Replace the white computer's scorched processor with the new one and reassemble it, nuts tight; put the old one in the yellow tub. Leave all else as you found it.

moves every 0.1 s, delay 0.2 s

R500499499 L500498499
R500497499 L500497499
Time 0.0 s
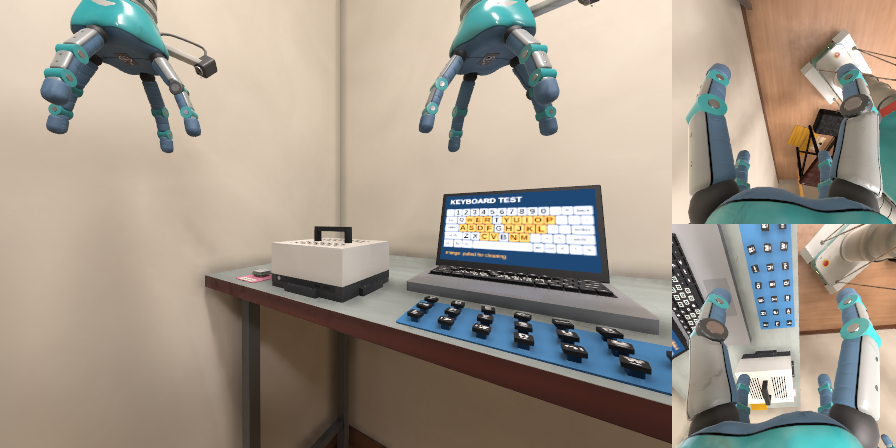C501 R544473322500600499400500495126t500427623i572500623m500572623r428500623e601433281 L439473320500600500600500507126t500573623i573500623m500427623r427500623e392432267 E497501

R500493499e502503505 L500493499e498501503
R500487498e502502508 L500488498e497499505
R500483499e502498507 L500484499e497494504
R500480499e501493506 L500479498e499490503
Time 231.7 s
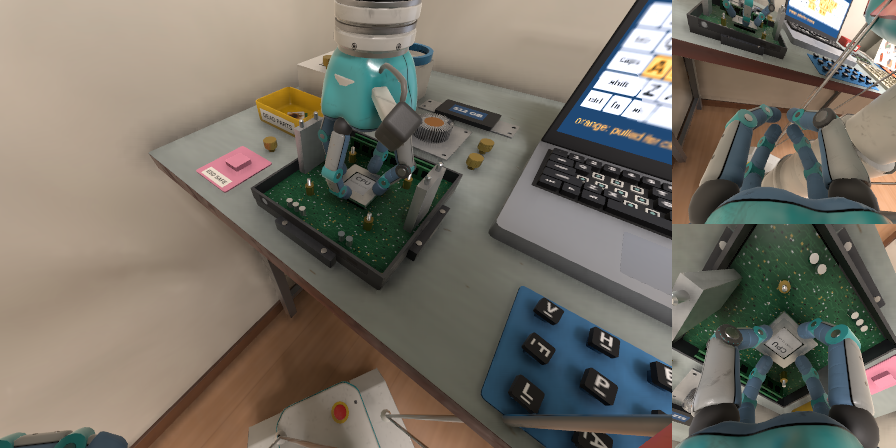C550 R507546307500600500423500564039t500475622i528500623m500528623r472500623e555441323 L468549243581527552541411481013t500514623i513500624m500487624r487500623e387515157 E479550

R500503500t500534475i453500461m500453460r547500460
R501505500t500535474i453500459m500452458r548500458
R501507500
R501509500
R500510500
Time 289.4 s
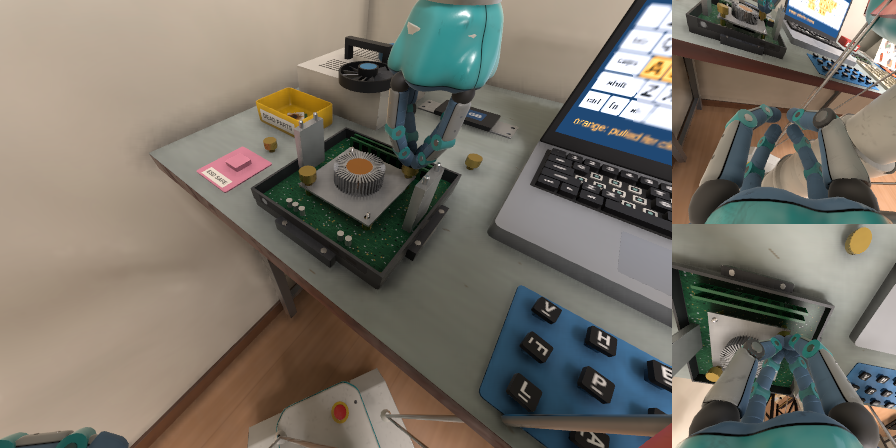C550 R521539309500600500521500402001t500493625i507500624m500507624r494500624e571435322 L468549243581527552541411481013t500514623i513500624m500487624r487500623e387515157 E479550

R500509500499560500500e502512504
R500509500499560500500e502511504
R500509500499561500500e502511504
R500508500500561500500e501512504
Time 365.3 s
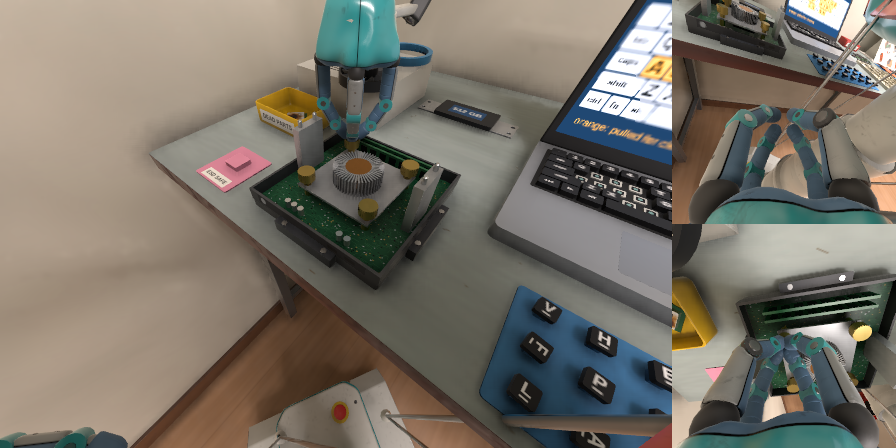C550 R505540322500600501482501402000t500493623i508500623m500506623r493500623e572459327 L468549243581527552541411481013t500514623i513500624m500487624r487500623e387515157 E479550

R498508499500561501500e497507500
R498508499499561500500m500492497e498508500
R498508500499561500500i492500497e498508500 Le499502500
R498508500499561500500e498509500
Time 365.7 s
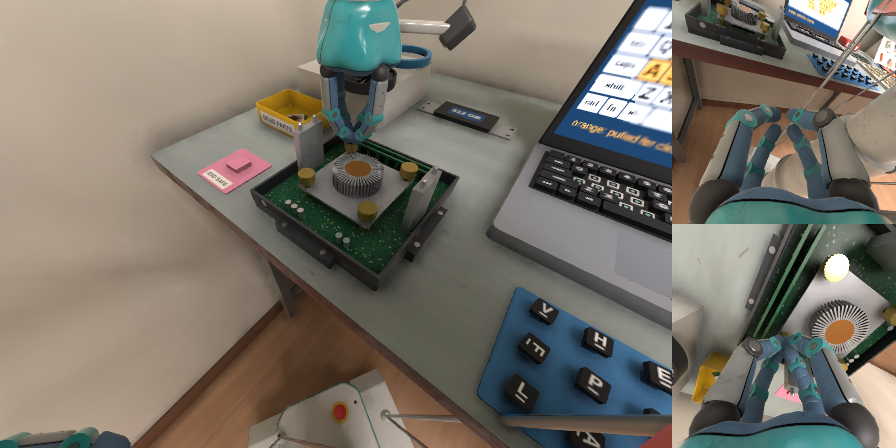C550 R505541322500600501412501453000t500493624i507500623m500505623r493500623e572462327 L468550243581527552541411481013t500514623i513500624m500487624r487500623e387516157 E479550

R498508500499560501500e499508500 Le498501501
R498509500500560501500
R498508500500561500500
R498508500499561500500
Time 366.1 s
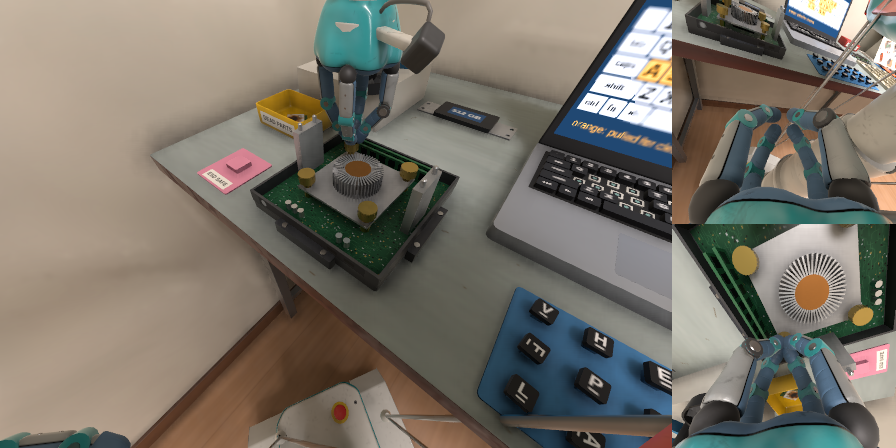C550 R505540322500600500408500540000t500492624i507500623m500505623r493500623e572462327 L468549243581527552541411481013t500514623i513500624m500487624r487500623e387515157 E479550

R498508501499561501500e500508500
R499508501499561501500e501506500
R499508501499560500500
R499508501499560500500
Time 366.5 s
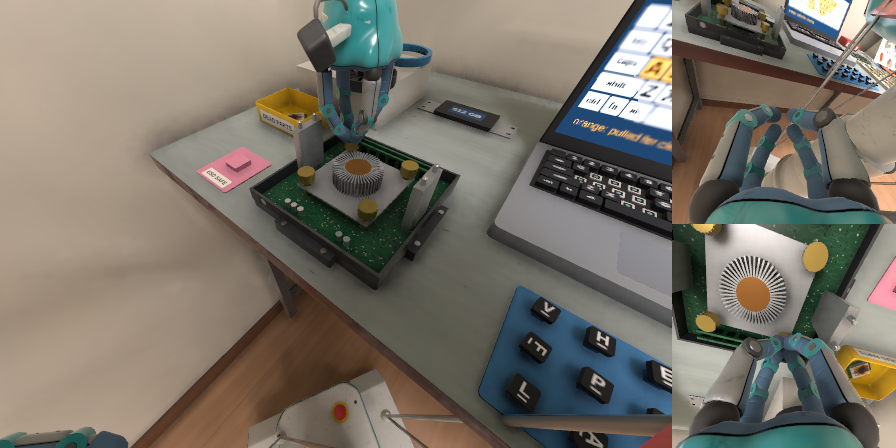C550 R505540322500600500474500597000t500493624i507500624m500505624r493500624e573464327 L468549243581527552541411481013t500514623i513500624m500487624r487500623e387515157 E479550

R499508501500561500500
R499508501500557500500
R499508501499536500500
R499508501499514501500e500502500
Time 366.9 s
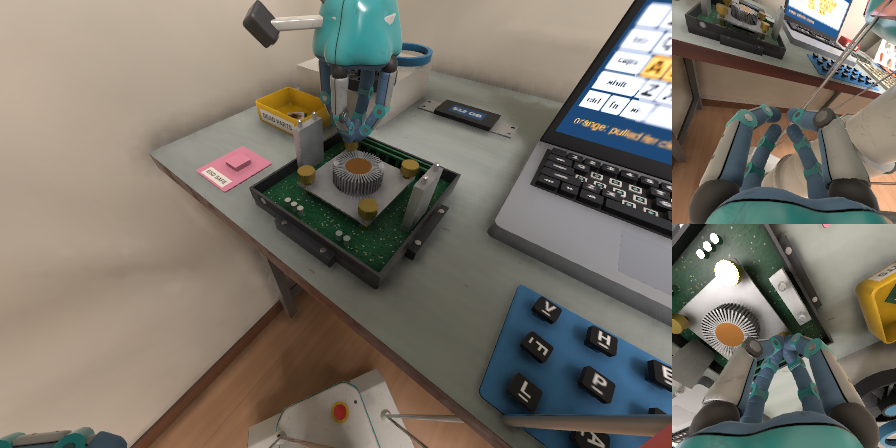C550 R505540322500600500558500581000t500493624i507500624m500505624r493500624e573465327 L468549243581527552541411481013t500514623i513500624m500487624r487500623e387515157 E479550

Re499502500
R499508500500501500500
hold
R499507501
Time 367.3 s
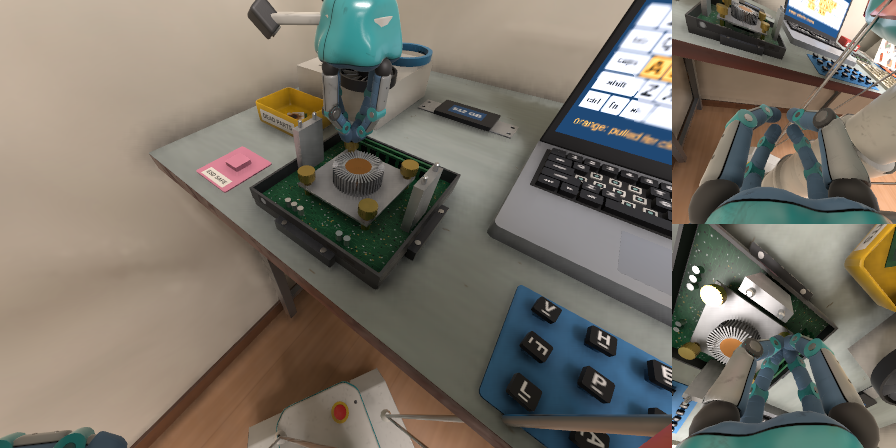C550 R505540322500600500574500567000t500493624i507500624m500505624r493500624e574465327 L468549243581527552541411481013t500514623i513500624m500487624r487500623e387515157 E479550

R500501501
R500495501500497500500
R500494501500476500500
R500496499500454501500
R500498499500443500500
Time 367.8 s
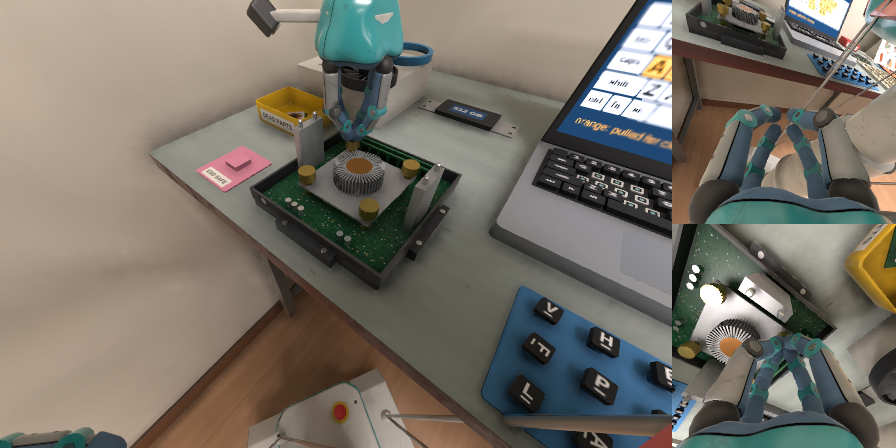C550 R505539322500600500572500569000t500493624i508500624m500506624r492500624e574465327 L468549243581527552541411481013t500514623i513500624m500487624r487500623e387515157 E479550

R500499499501441500500e497496500
R500499500501441500500
R500499500500440500500
R501499500500440500500
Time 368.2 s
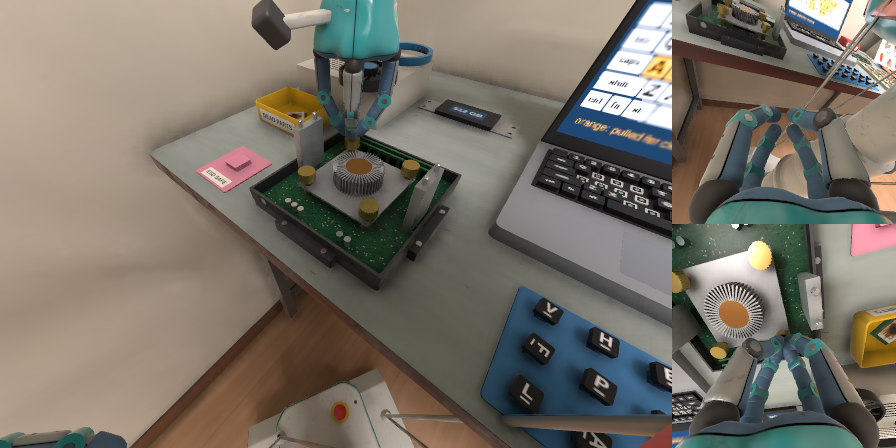C550 R505539322500600500503500600000t500493624i508500624m500506624r492500624e574464327 L468549243581527552541411481013t500514623i513500624m500487624r487500623e387515157 E479550

R500499499500441500500e498497500
R500499499500441500500
R500499500501441500500
R501499500501440500500e498497500
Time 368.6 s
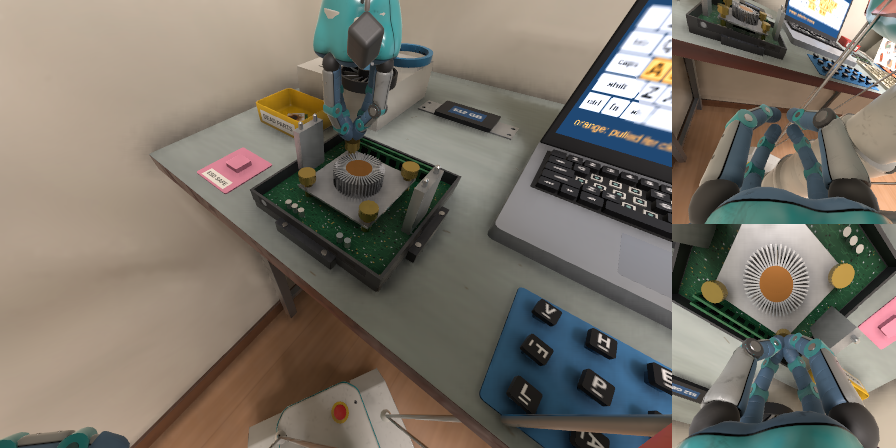C550 R505539322500600500424500565000t500493624i508500624m500506624r492500624e573463327 L468549243581527552541411481013t500514623i513500624m500487624r487500623e387515157 E479550

R500499499500440500500
R500499499500441500500i493500496r508500496
R500499500500441500500
R501499500501441500500e499495501
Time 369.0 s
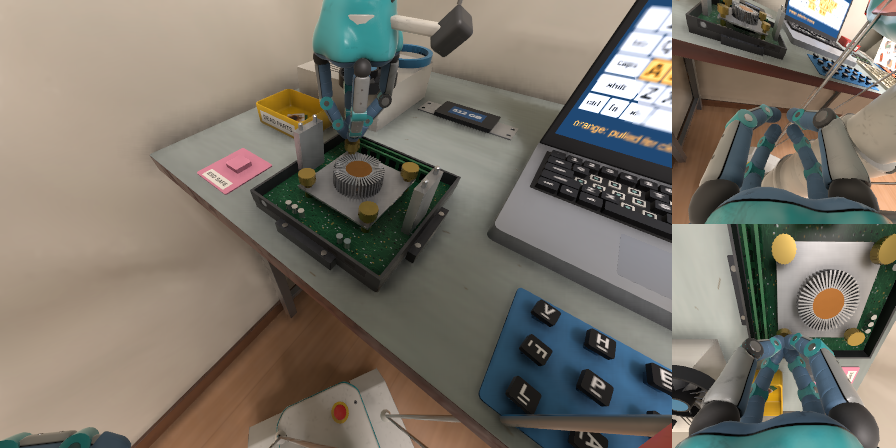C550 R505539322500600500402500481000t500493624i508500624m500506624r492500624e573462327 L468549243581527552541411481013t500514623i513500624m500487624r487500623e387515157 E479550

R500499499501440500500m500492495r507500496
R500498499500440500500
R500498500500441500500m500493496
R501499500501441500500e499497500
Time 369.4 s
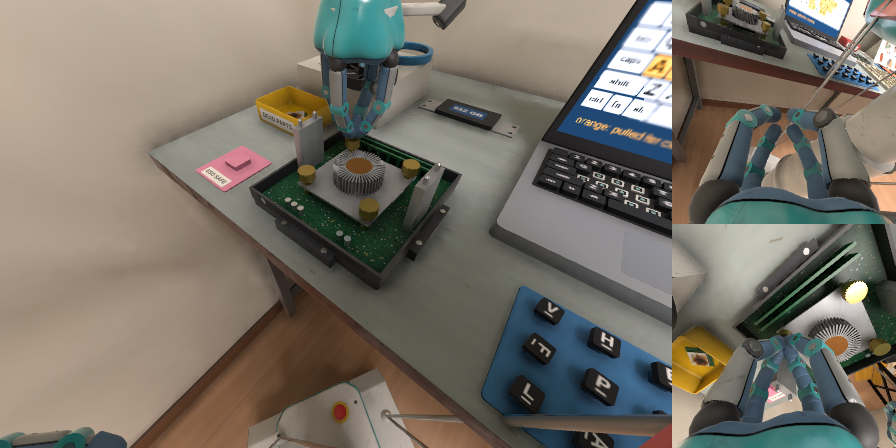C550 R505538322500600500454500411000t500493624i508500624m500506624r492500624e573460327 L468548243581527551541411481013t500514623i513500624m500487624r487500623e387515157 E479550

R500499499501441500500
R500499499500440500500t500504497
R500499500500440500500i494500496
R500499500500441500500e499497500
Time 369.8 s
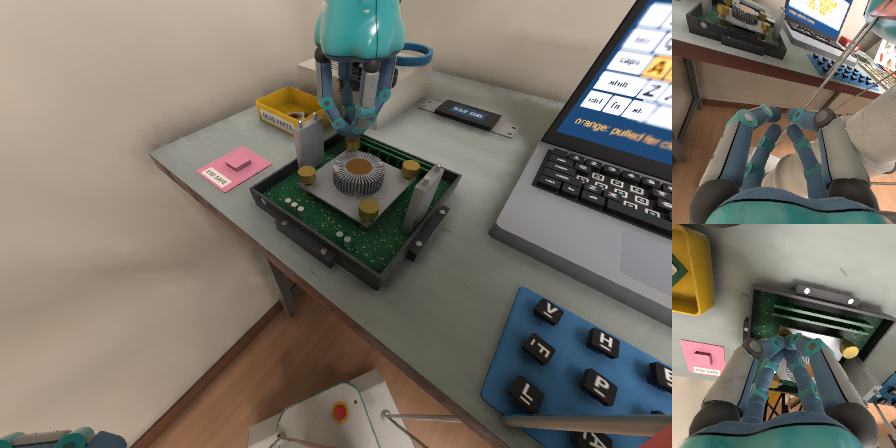C550 R505538322500600500540500408000t500493624i508500624m500506624r492500624e573459327 L468549243581527552541411481013t500514623i513500624m500487624r487500623e387515157 E479550

R500500500501445500500m500493496
R500506499501465500500r506500497
R501512499500491500500i494500497
R501509500499523500500
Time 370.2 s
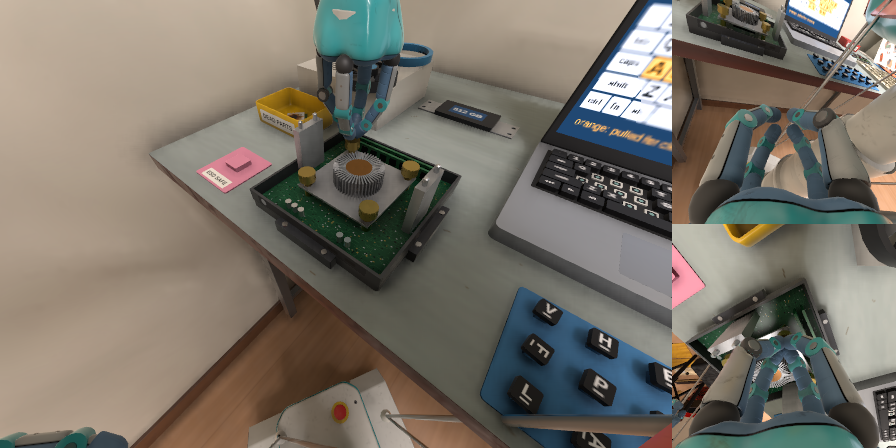C550 R505539322500600500596500472000t500493623i508500623m500506624r492500624e572459327 L468549243581527552541411481013t500514623i513500624m500487624r487500623e387515157 E479550

R500509500499548500500m500494497r506500497
R500509500499558500500e498507500
R500509499499560500500e498507500
R500509499499561500500r505500497e499508500
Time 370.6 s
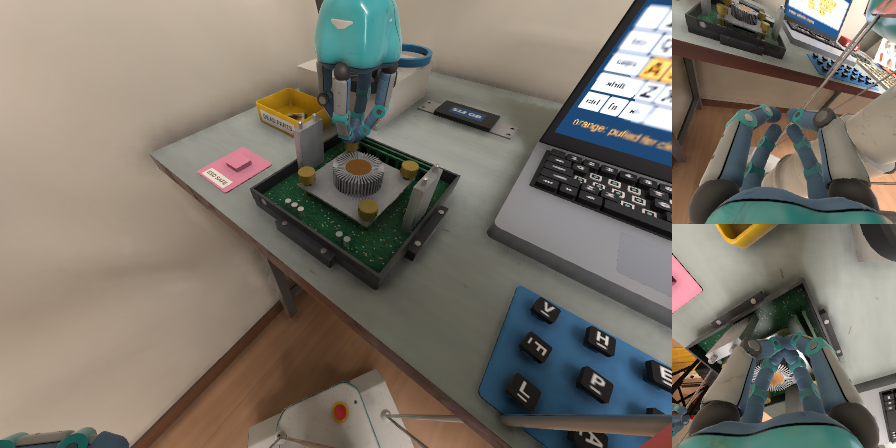C550 R505540322500600500586500450000t500493623i508500623m500506623r492500623e572461327 L468549243581527552541411481013t500514623i513500624m500487624r487500623e387515157 E479550

R500508499499561500500e500508501
R500508499499561500500r506500497 Le498503501
R499508499499561500500m500493497
R499508499499561500500i493500497r507500497
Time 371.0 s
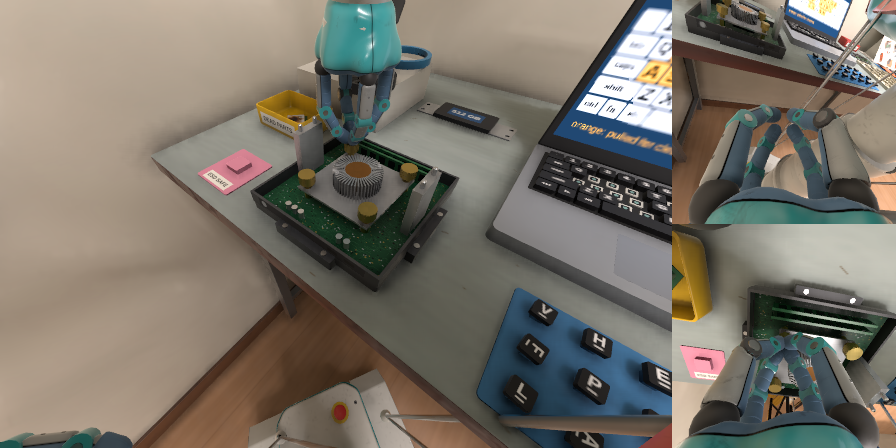C550 R505540323500600500515500401000t500493623i508500623m500506623r492500623e572461327 L468549243581527552541411481013t500514623i513500624m500487624r487500623e387515157 E479550

R499508499500561500500
R499508499500560500500
R498508499499561501500i492500497m500493497r507500497
R498508499499561501500r508500497
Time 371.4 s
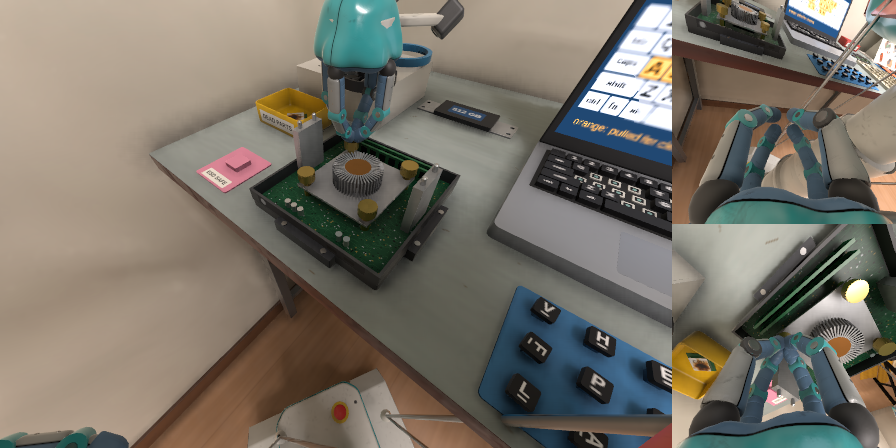C550 R505540323501600501432501427000t500493623i508500623m500505623r493500623e572463327 L468549243581527552541411481013t500514623i513500624m500487624r487500623e387515157 E479550

R498508500499560501500t500505498m500493497e500507500
R498508500499561500500m500492497
R498508500499561500500r508500497
R498508500499561501500i492500497
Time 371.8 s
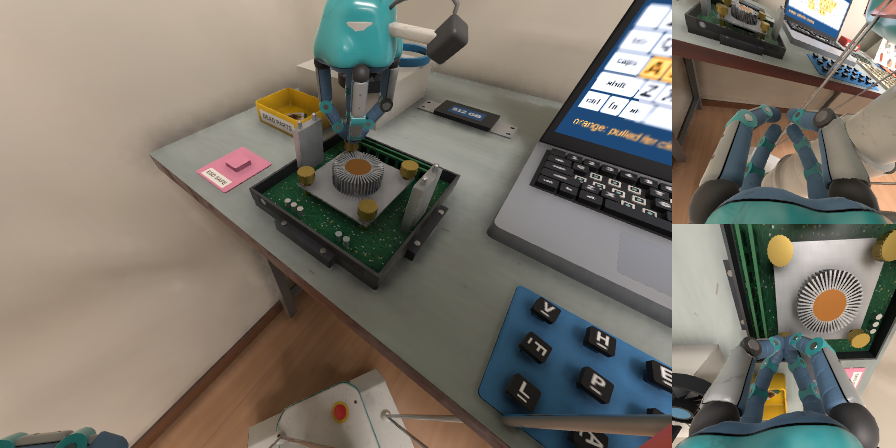C550 R505540322500600501400500507000t500493623i507500623m500505623r493500623e573465327 L468549243581527552541411481013t500514623i513500624m500487624r487500623e387515157 E479550

R498508500499561501500e501508500
R498508500499561500500
R498508500499561500500
R499508501500561501500
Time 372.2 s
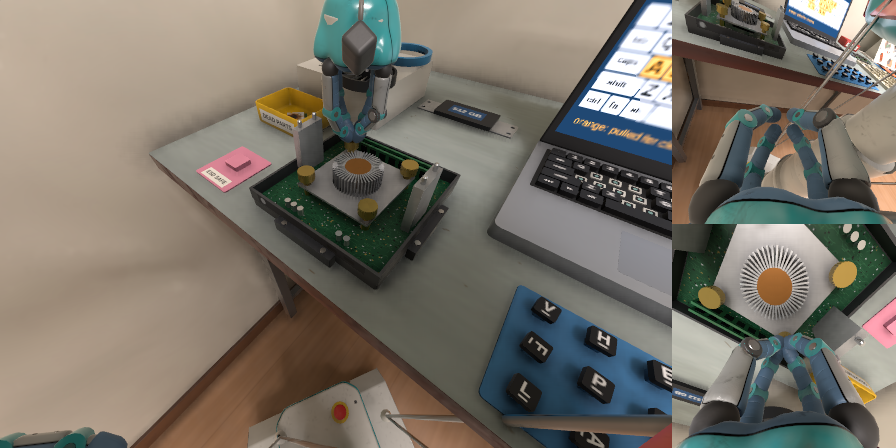C550 R505540322500600500444500583000t500492624i507500623m500505623r493500623e574466327 L468548243581527552541411481013t500514623i513500624m500487624r487500623e387515157 E479550

R499508501500560501500
R499508501499560500500e500509499
R499508501499557500500e500508499
R499508501500536501500e500508499
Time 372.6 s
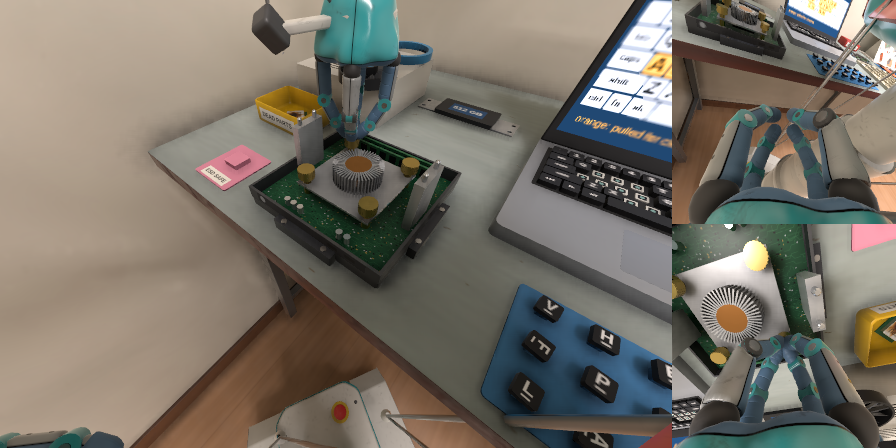C550 R505539322500600500529500596000t500493624i507500624m500505624r493500624e575468327 L468548243581527552541411481013t500514623i513500624m500487624r487500623e386515158 E479550

R499508501500514501500e500505500
Re499504500
hold
hold
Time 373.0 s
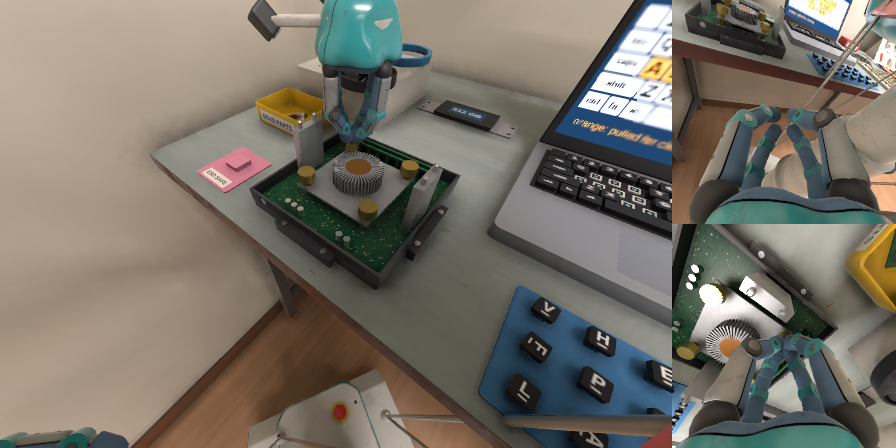C550 R505540322500600500574500568000t500493624i507500624m500505624r493500624e575469327 L468549243581527552541411481013t500514623i513500624m500487624r487500623e387515157 E479550

R499501501
R499495501499497500500
R500494500500476500500
R501495499501453500500
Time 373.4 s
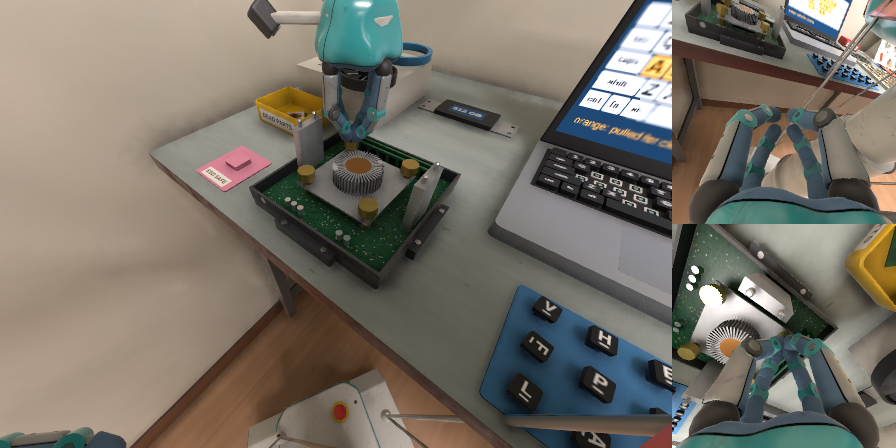C550 R505539322500600500574500567000t500493624i507500624m500505624r492500624e575469327 L468548243581527552541411481013t500514623i513500624m500487624r487500623e387515157 E479550

R500497499501443500500
R500499500500441500500
R500499500500441500500e498495500
R500499500500441500500
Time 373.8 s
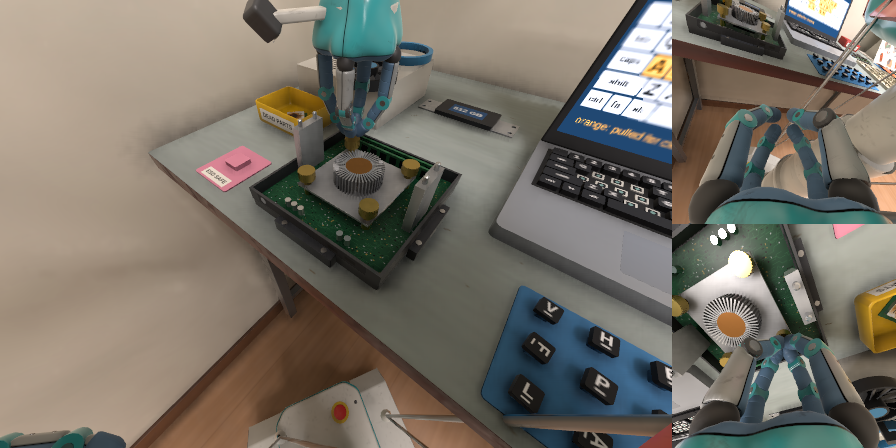C550 R505538322500600500525500597000t500493624i508500624m500506624r492500624e575468327 L468548243581527552541411481013t500514623i513500624m500487624r487500623e387515157 E479550

R500499499500440500500
R501500499500440500500
R500499500501441500500e499493501
R500499499501441500500m500492496r508500496
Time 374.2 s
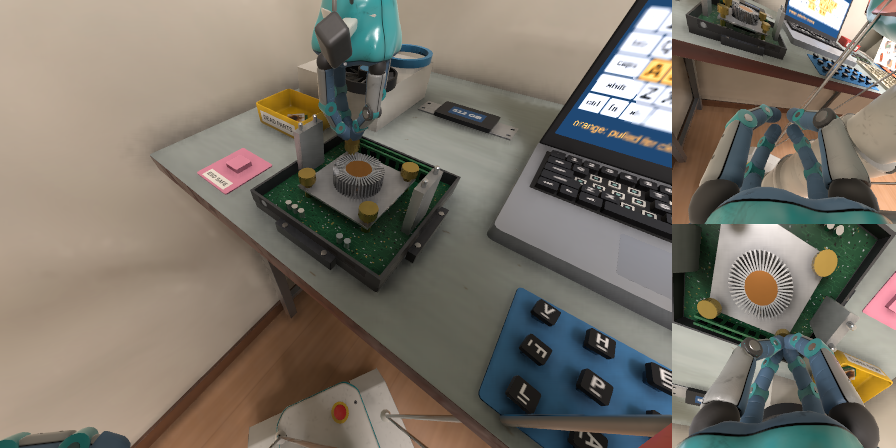C550 R505539322500600500440501580000t500493624i508500624m500506624r492500624e574467327 L468549243581527552541411481013t500514623i513500624m500487624r487500623e387515157 E479550

R500498499500441500500
R500498500500440500500i493500496
R501499500501440500500e500495500
R500499499501441500500
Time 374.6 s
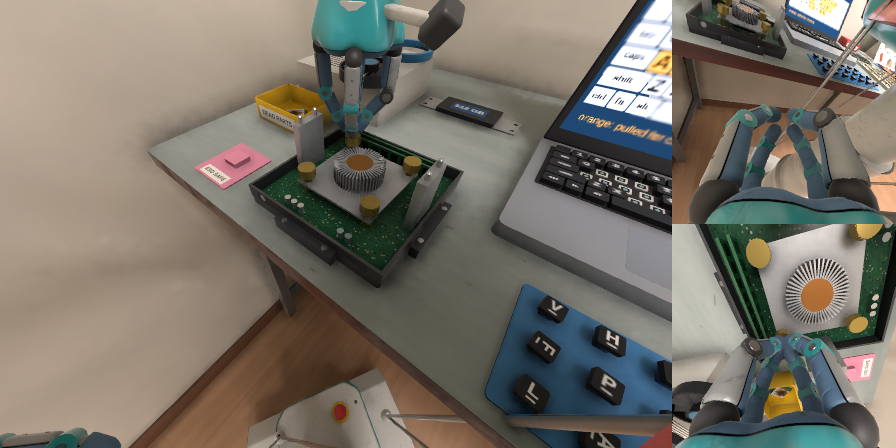C550 R505537322500600500400500503000t500493624i508500624m500506624r492500624e574463327 L468547243581527551541411481013t500514623i513500624m500487624r487500623e386514157 E479550

R500499500500441500500r507500496
R501500500500441500500
R501499500501441500500m500493496e500495500
R500499499501440500500
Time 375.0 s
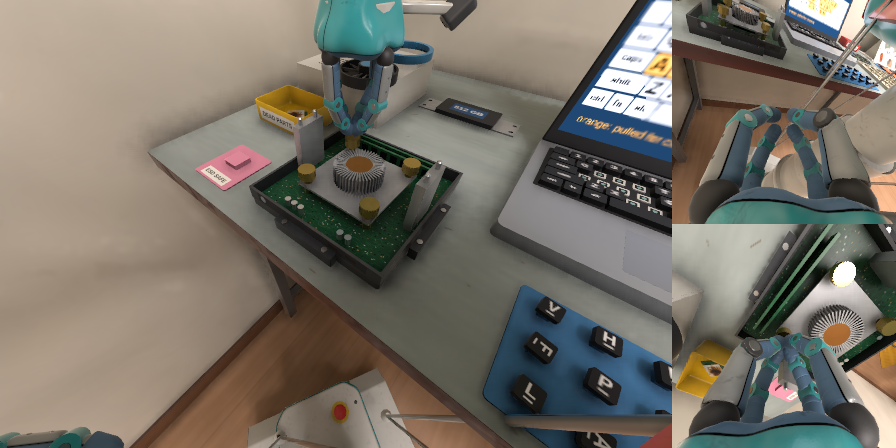C550 R505538322500600500435500424000t500493623i508500624m500506624r492500624e574463327 L468548243581527552541411481013t500514623i513500624m500487624r487500623e387514157 E479550

R499498499500440500500
R500499499500441500500
R500499500501441500500i494500496
R500499500501440500500e499495500
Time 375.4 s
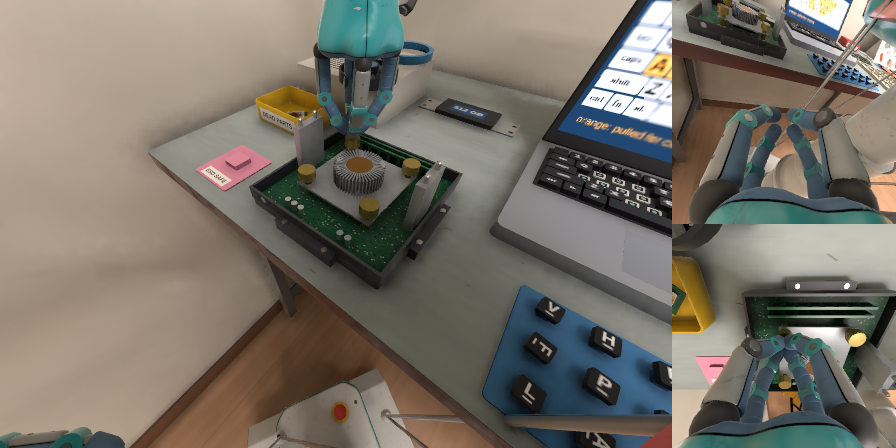C550 R505538322500600500519500402000t500493623i508500624m500506624r492500624e573461327 L468548243581527552541411481013t500514623i513500624m500487624r487500623e387515157 E479550

R500498499500440500500
R500500499500445500500r506500496
R501511499500466500500m500494496
R501519500500492500500i494500497
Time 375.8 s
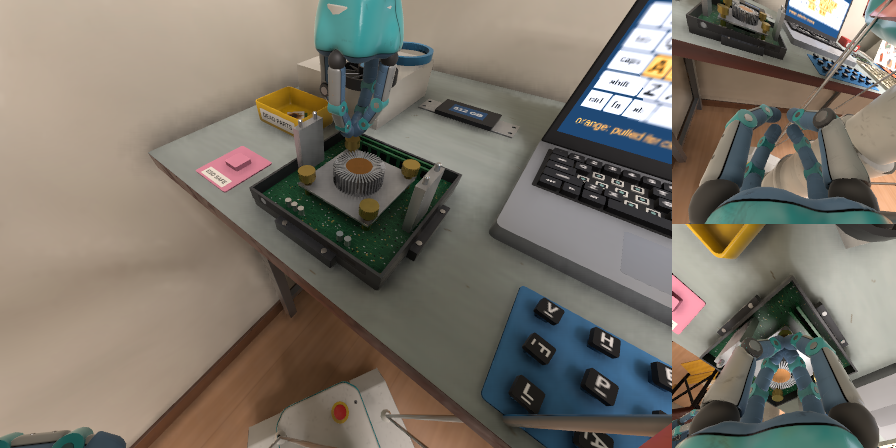C550 R505538322500600500589500454000t500493623i508500623m500506624r492500624e573461327 L468549243581527552541411481013t500514623i513500624m500487624r487500623e387515157 E479550

R500516500500523500500r506500497
R500516500499547500500
R500515500499558500500i493500498m500493498r507500498e499511500
R500515499499560500500e499510500
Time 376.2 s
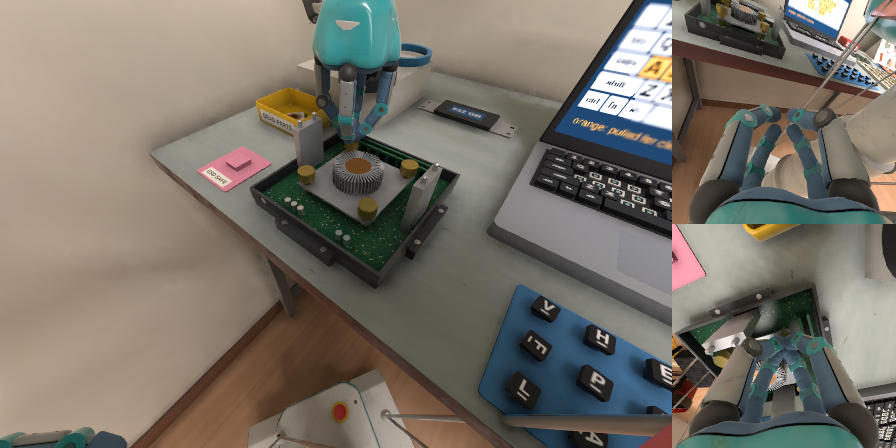C550 R505540323499600501595501468000t500493623i508500623m500506623r492500623e572463328 L468549244581527552541411481013t500514623i513500624m500487624r487500623e387515158 E479550

R500515499499561500500e499511500
R500516499498561500500i492500497r508500497
R500516499498561500500m500492497
R499516499499561500500
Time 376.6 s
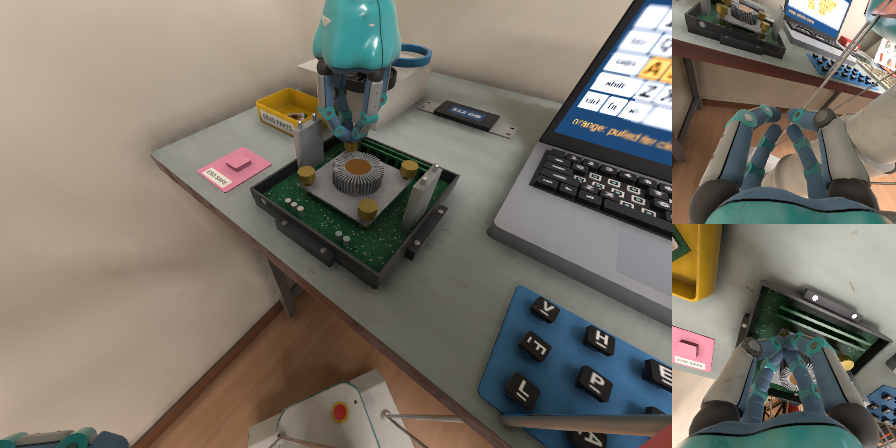C550 R505540323500600501536501407000t500493623i508500623m500505623r492500623e573464327 L468549243581527552541411481013t500514623i513500624m500487624r487500623e387515158 E479550

R499516499499561500500i491500497
R499516499499560501500r508500497e499514499
R498516499499561501500e499513499
R498516499499561500500e498512500
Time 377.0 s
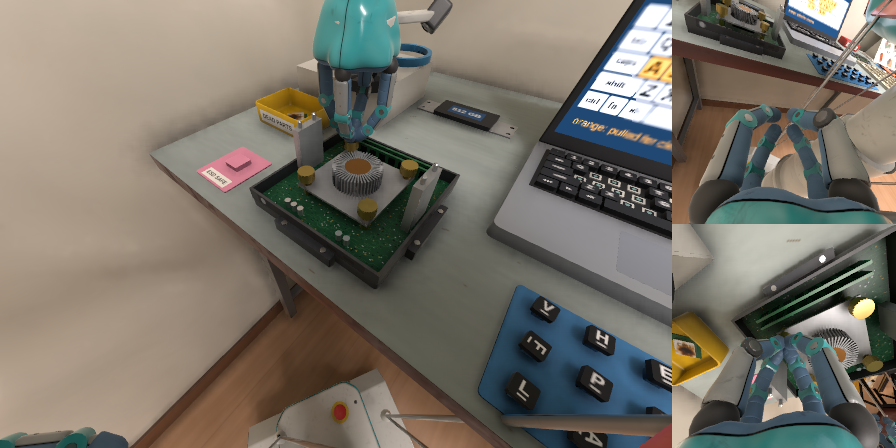C550 R505540323500600501450501413000t500493623i508500623m500505623r493500623e574467327 L468549243581527552541411481013t500514623i513500624m500487624r487500623e387515158 E479550

R498516499498561500500
R498516500498560501500
R498516500499561501500
R498515500499561500500
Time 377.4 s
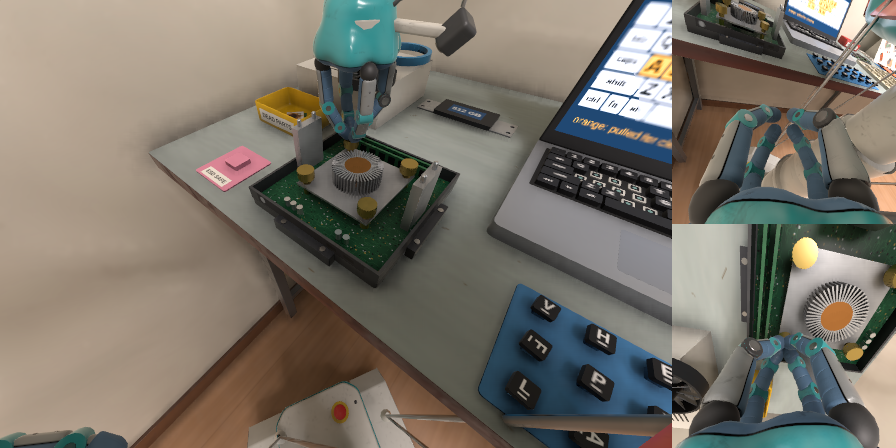C550 R505540323501600501401501485000t500493624i508500623m500505623r493500623e574468327 L468548243581527552541411481013t500514623i513500624m500487624r487500623e387515158 E479550

R498515500499561500500
R498515501499561501500e499514498
R498515501499560501500e499514498
R498515501499561500500e500515498
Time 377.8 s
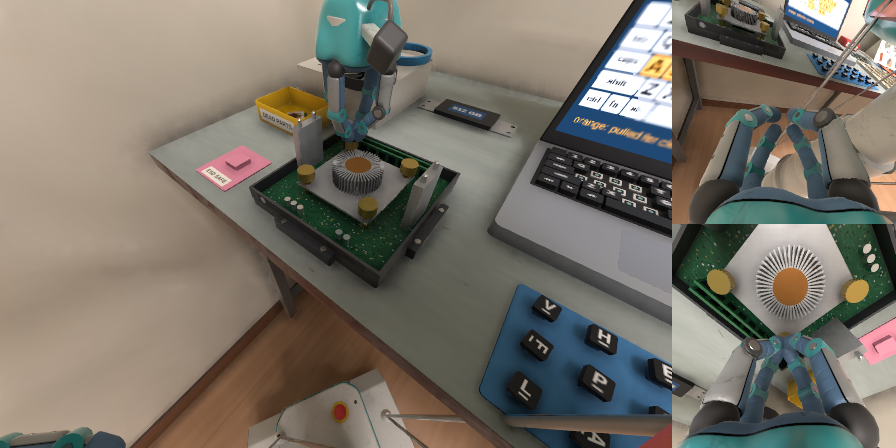C550 R505540322501600501427500568000t500493624i507500623m500505623r493500623e575471327 L468548243581527552541411481013t500514623i513500624m500487624r487500623e387515158 E479550

R498515501499561500500e500516498
R499515501499561501500e501515498
R499515501499561501500e502515498
R499515501498557500500e501517497
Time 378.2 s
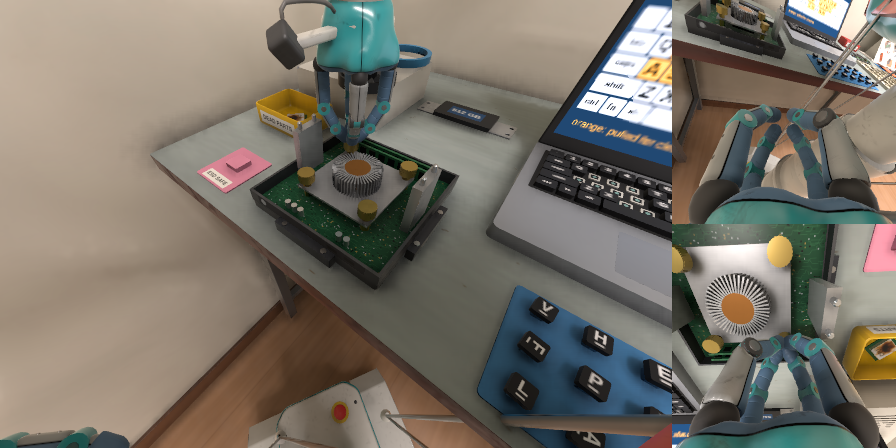C550 R505541322501600501507499600000t500493624i507500623m500505623r492500623e575474327 L468549243581527552541411481013t500514623i513500624m500487624r487500623e387515158 E479550

R500515501499536500500e500512498
R501515500499514500500e500510498
Re500510498
hold
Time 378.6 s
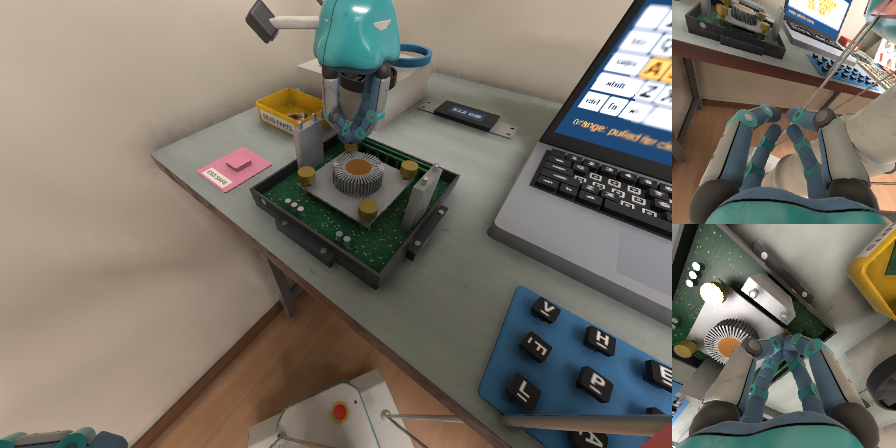C550 R505540322500600500572500569000t500493624i507500623m500505623r493500623e576477326 L468549243581527552541411481013t500514623i513500624m500487624r487500623e387515158 E479550

R501513500
R501504500
R501495499499497500500
R501493500500477500500
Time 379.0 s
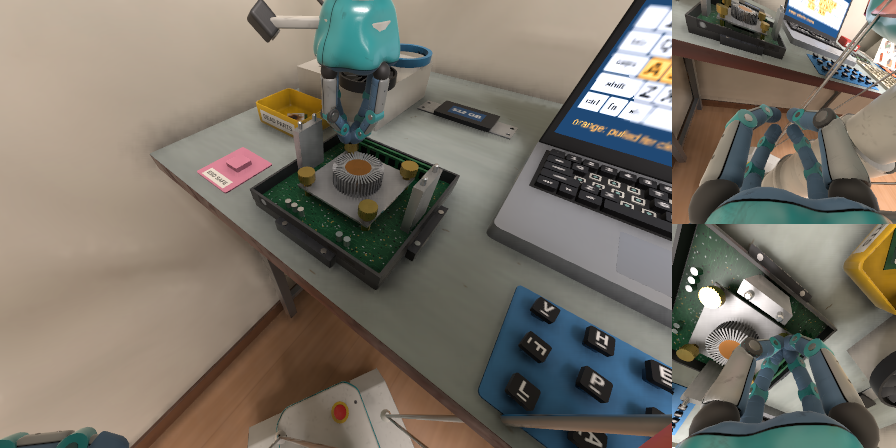C550 R505540322500600500574500568000t500493624i507500624m500505623r493500623e576477326 L468549243581527552541411481013t500514623i513500624m500487624r487500623e387515157 E479550

R500494500501455500500
R500498499501445500500
R500499499500443500500e499493501
R501499500500442500500
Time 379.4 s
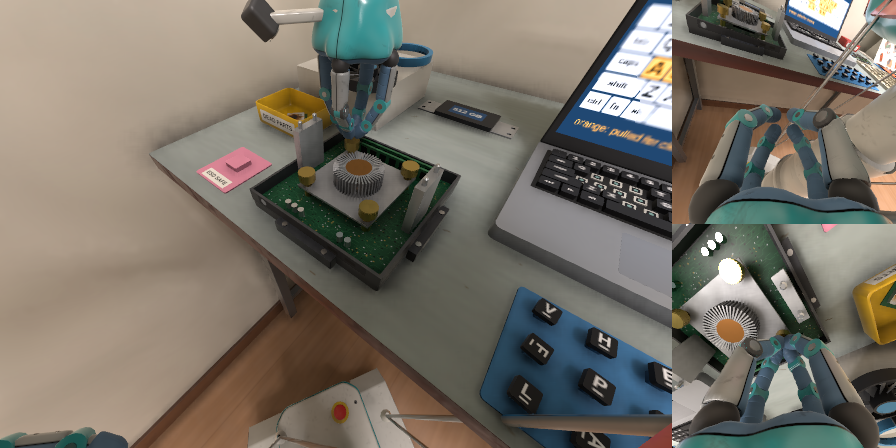C550 R505539322500600500536500593000t500493624i508500624m500506624r492500624e576475326 L468549243581527552541411481013t500514623i513500624m500487624r487500623e387515157 E479550

R500499500500442500500
R500499499500443500500
R500501499501446500500e498494501
R500510499501466500500
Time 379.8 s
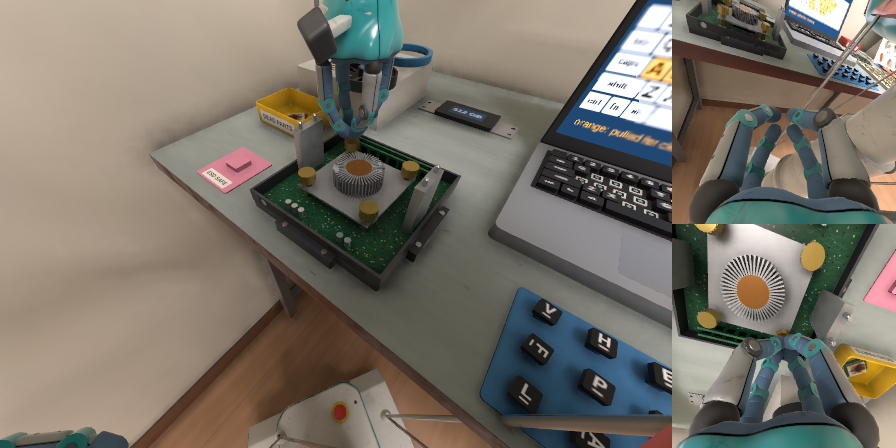C550 R505539322500600500452501588000t500493624i508500624m500506624r492500624e576473326 L468549243581527552541411481013t500514623i513500624m500487624r487500623e387515157 E479550

R500518500500492500500i492500496
R501516499499522500500i493500496
R501516499498546500500m500493496
R501516499498557499500
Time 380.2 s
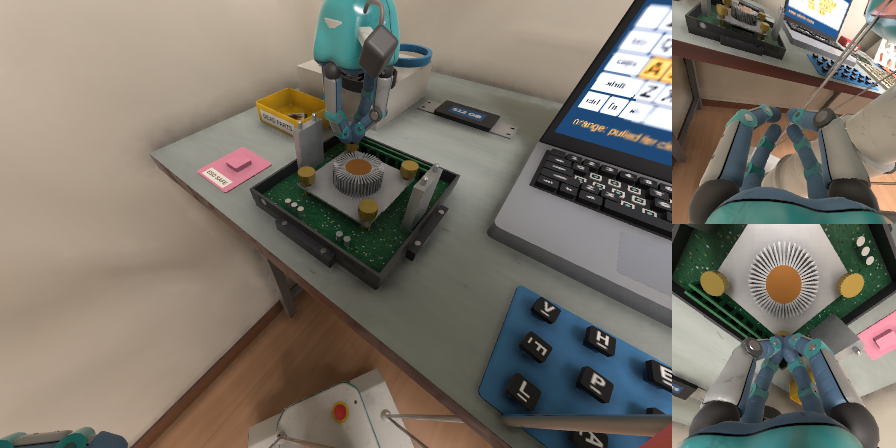C550 R505540323500600501425499567000t500493624i507500624m500505624r492500624e575472327 L468549244581527552541411481013t500514623i513500624m500487624r487500623e387515158 E479550

R501516499498559499500
R502516498498560500500i493500497m500493497e501514498
R502515498498560500500i492500497m500492497
R502515497498559500500
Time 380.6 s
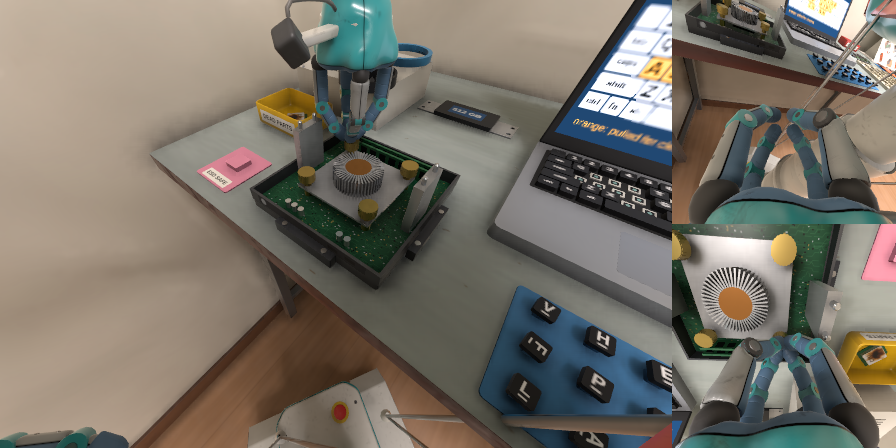C550 R505540323500600501498499600000t500494623i507500623m500505623r493500623e575475326 L468549243581527552541411481013t500514623i513500624m500487624r487500623e387515157 E479550

R502515496498556500500
R502515496498536500500
hold
R502515495498503499500
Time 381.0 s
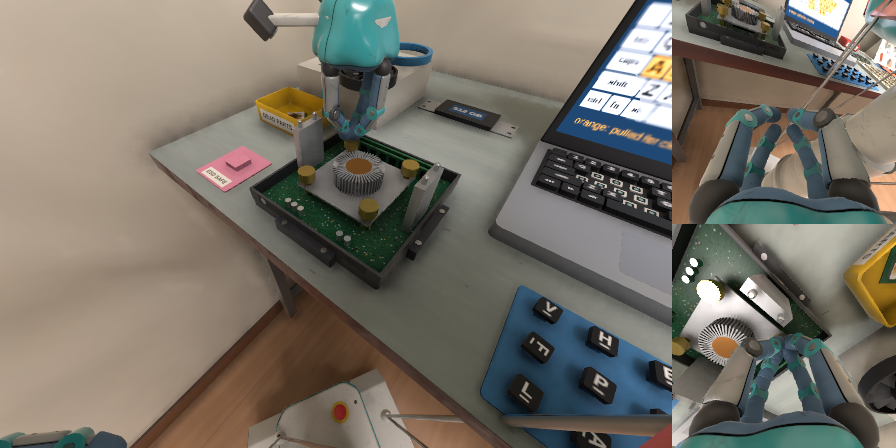C550 R505540323499600501571500571000t500493623i508500624m500505623r493500623e576478326 L468549243581527552541411481013t500514623i513500624m500487624r487500623e387515157 E479550

hold
hold
R502510495
R503503495
R503493495498500499500
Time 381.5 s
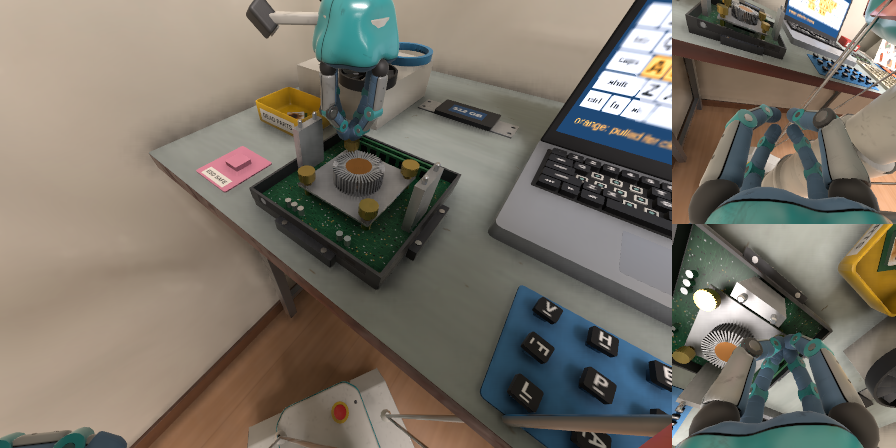C550 R505540323499600501574500568000t500493623i508500624m500505623r493500623e576478325 L468549243581527552541411481013t500514623i513500624m500487624r487500623e387515157 E479550

R503482498499498500500
R502472505500493500500
R503471512500486500500
R504475522500480500500
